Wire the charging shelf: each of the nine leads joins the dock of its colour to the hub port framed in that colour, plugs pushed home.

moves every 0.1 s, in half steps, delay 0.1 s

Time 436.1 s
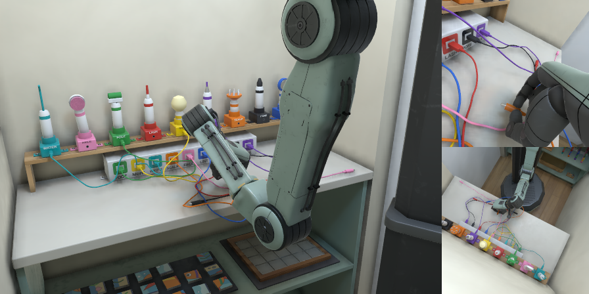C520 R501624520489597521588500547000t522544628i525567630m508552577r486550570e528608428

R500484497
Ri502490494m500501500r500501499
hold
hold
hold
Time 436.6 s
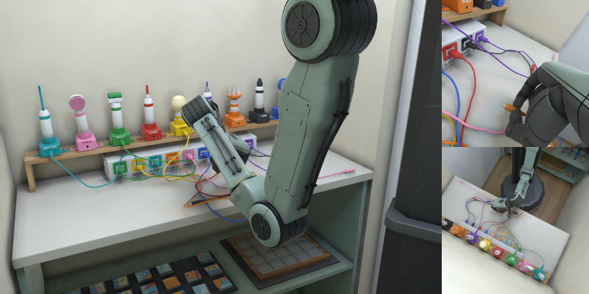C520 R501619519489597521588500547000t522544628i525567630m508554576r486552567e527607429

hold
R507492512501502502500
R512482526
R516474541501502502500
R519468551502504503500
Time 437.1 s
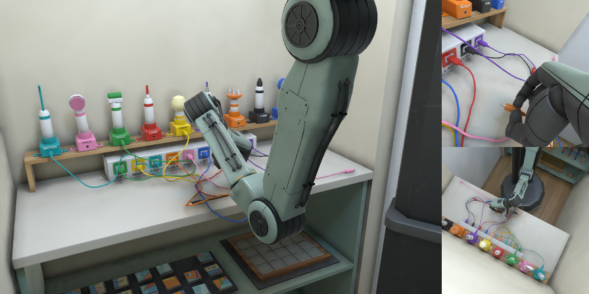C520 R503617522488597521588501547000t522544628i525567630m508554576r486552567e526607431

R526460561502506506500
R531456567502504506500
R532456571501504504500
R532460574501504504500t502512494i502488493
R531462577499502506500t502515492i503485491
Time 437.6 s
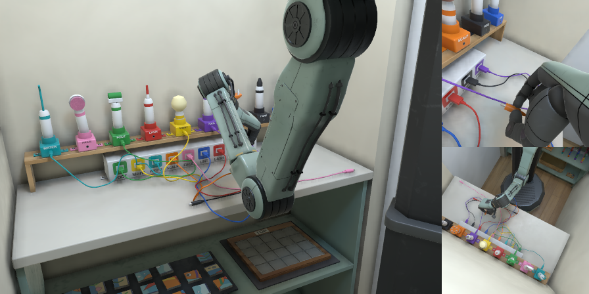C520 R511605541484596523590505543000t522544628i525567630m508554576r486552567e523602447

R530464578498500504500t503517490i504483489
R529472581495500504500t503519489i504481487
R526484583494500505500t504522487i505479485
R521508580491500504500t504523486i505478484
R516528573488500504500
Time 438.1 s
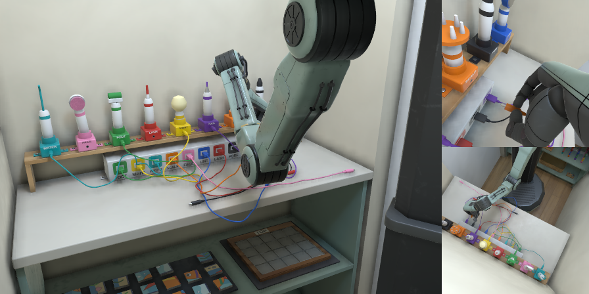C520 R518598564480596517590512542000t522545627i525567630m508554576r486552567e524591468

R503528563492500503500
R490520553497500502500
R485510539
R486502528
R490502513
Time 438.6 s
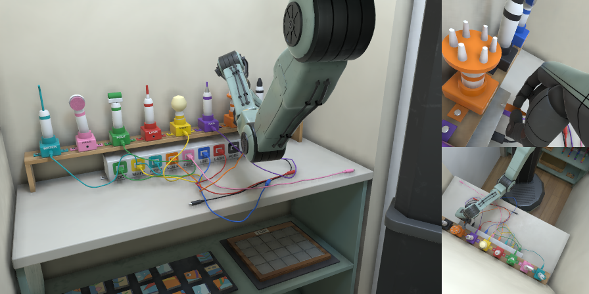C520 R518604578477597511590516541000t522545627i525568630m508554576r486552567e524581480

R495500504t504519489i504481487m500500499
Rt503515492i503484490m500501498r500501498
Rt502511495i502488493
R500500500500502500500t502509496i502490494m500500499r500500499
R496502505502508499500m500499501r500500501
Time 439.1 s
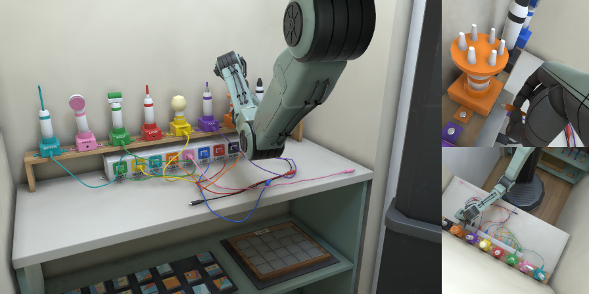C520 R517604580477597512590516541000t522545628i525567631m508555574r486553566e523580481

R493504508503512500500
R493504508503508500500
hold
R499498506
R498498507
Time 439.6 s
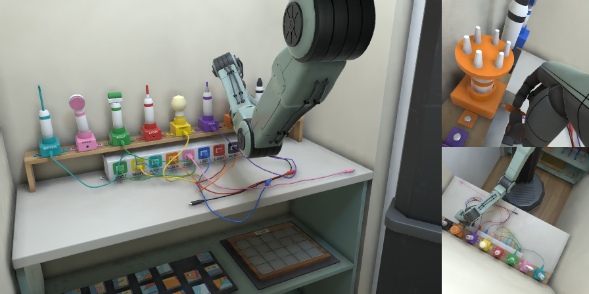C520 R516605582478597514592515536000t522544628i526567630m508554575r486553567e522579482

R496500508
R496500508
Rt502511494i501489493m500500501r500499501
R498500504500500500500t503513493i502486492
Rt504516491i503484490
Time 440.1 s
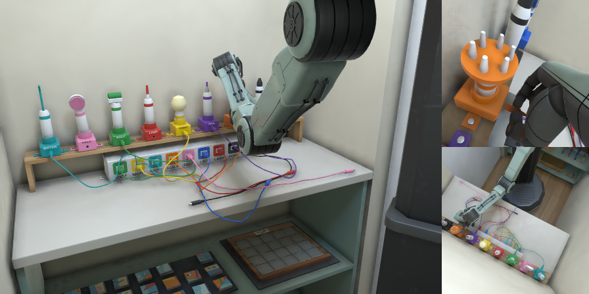C520 R516605583478597514592515536000t521544628i525567630m508554575r486552567e522578483

Rt504518490i504482488
Rt505521488i505480486
Rt505523486i505478484
R497500502
R496500505503502500500
R495500509504506502500
R493498510503510500500
